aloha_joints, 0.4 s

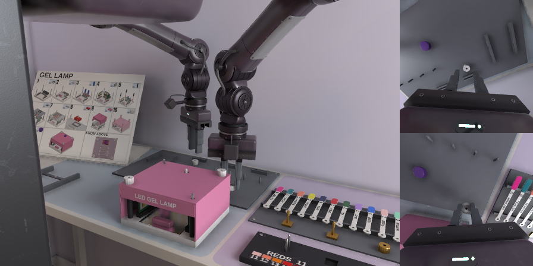R joints 75 -7 -125 62 -54 0 -44, 442 47 35, 0 0 -100, 48 -88 0, 18. L joints 63 30 -87 51 -67 -11 87, 561 259 55, 0 0 -100, 36 93 0, 33. Torso joints 861. Base. Camera -205 -376 375, 75 61 -27, 63 -78 1
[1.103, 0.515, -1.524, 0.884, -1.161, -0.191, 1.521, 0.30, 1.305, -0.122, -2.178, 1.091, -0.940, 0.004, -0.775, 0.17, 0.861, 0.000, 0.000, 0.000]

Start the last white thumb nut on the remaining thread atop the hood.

[1.103, 0.517, -1.523, 0.886, -1.161, -0.192, 1.522, 0.30, 1.604, -0.048, -2.206, 1.537, -0.932, 0.050, -1.231, 0.00, 0.861, 0.000, 0.000, 0.000]
